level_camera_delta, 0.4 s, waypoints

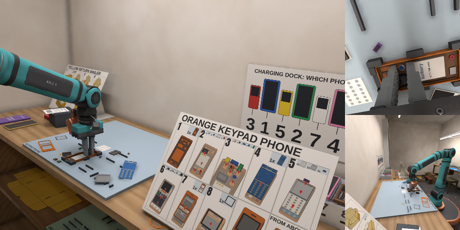R -306 465 1010, 0 100 0, -65 0 -76, 13. Base. Camera 496, 1 28 96, 100 -5 0

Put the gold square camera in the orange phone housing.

R502500502500500500500 B500500500
